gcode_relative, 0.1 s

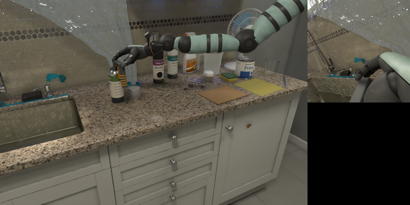R -71 808 1134, -56 65 -50, 72 69 10, 77, tips 13 1 124, 24 83 125, 5 103 125, -12 42 56, -28 39 51. Base. Camera -1006 471 1405, 88 17 -44, 18 -98 -3

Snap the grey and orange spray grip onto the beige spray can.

G91 G1 X0.0 Y0.0 Z0.0 A0.0 B0.0 C0.0 S87.4
M100 (thumb) 0.2 1.9 0.1
M100 (index) 0.1 1.6 0.0
M100 (ring) 0.1 -0.5 1.2
M100 (little) 0.1 -0.4 1.5
